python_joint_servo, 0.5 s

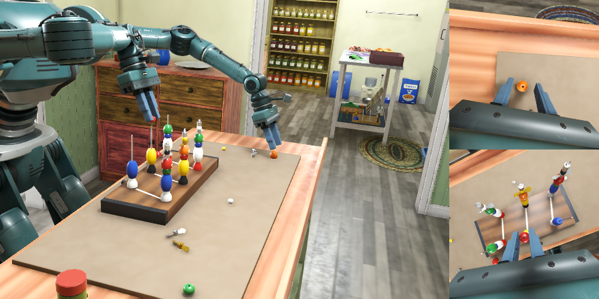R joints 99 12 -92 117 74 -96 113, 389 4 205, 42 -8 -91, -17 -99 0, 20. L joints 90 41 -118 56 105 -42 3, 660 368 61, 42 -7 -91, -17 -99 0, 44. Torso joints 403. Base. Camera 877 -997 508, -26 91 -33, 95 29 6
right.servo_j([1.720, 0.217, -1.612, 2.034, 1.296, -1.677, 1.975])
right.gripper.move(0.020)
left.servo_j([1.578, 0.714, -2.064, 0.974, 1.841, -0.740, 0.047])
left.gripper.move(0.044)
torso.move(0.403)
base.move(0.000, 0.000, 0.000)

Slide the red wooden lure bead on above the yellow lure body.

right.servo_j([1.702, 0.214, -1.632, 2.036, 1.271, -1.665, 1.983])
right.gripper.move(0.000)
